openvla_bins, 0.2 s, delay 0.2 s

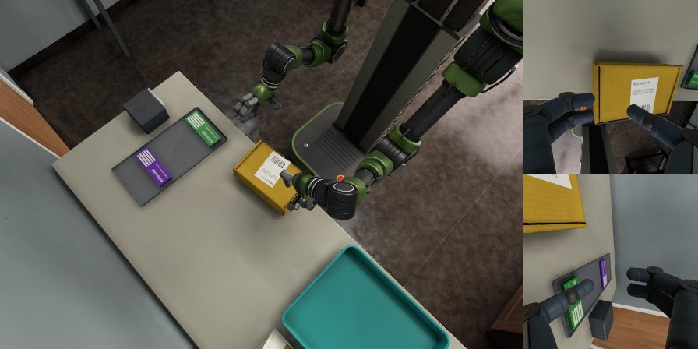R -73 -181 1093, -65 76 6, -20 -9 -98, 40, tips 0 -29 130, 12 28 130, -12 28 130. L 100 54 1027, -22 18 96, -70 -71 -3, 39, tips 0 29 130, 12 -28 130, -12 -28 130. Base. Camera 1943, 2 -33 -94

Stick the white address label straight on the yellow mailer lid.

128 128 128 128 128 128 82 128 128 128 128 128 128 128 128 128 113 116 143 121 134 119 79 128 128 128 128 128 128 128 128 128 128 128 128
